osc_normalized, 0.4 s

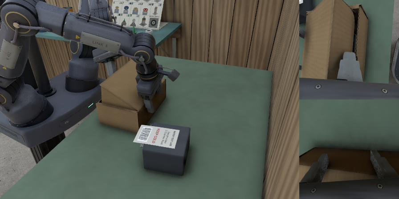R 520 53 67, -3 30 -95, 12 -94 -31, 77. L 358 34 120, 43 -37 -82, -90 -11 -42, 0. Base. Camera 892 -554 525, -46 71 -54, 85 52 -4

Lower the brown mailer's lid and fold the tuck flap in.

[0.000, 0.000, 0.000, 0.000, 0.000, 0.000, -0.39, -0.030, -0.004, -0.070, 0.000, 0.000, 0.000, 0.99, 0.000, 0.000, 0.000]
